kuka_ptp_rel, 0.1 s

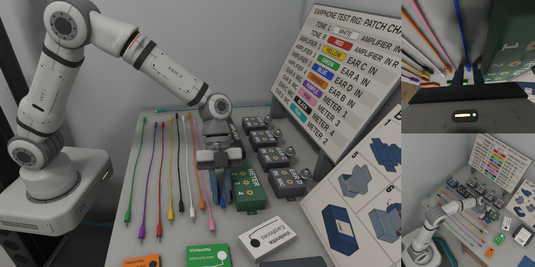R joints -4 27 102 -45 54 -72, 618 -87 816, 14 -56 -82, 97 25 0, 20. Torso joints 293. Camera 640 -533 1281, -14 84 -53, 99 15 -1

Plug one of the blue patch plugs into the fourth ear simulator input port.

PTP_REL {A1 -0.01, A2 -0.07, A3 0.06, A4 -0.01, A5 0.00, A6 0.02}
GRIP(0.4)
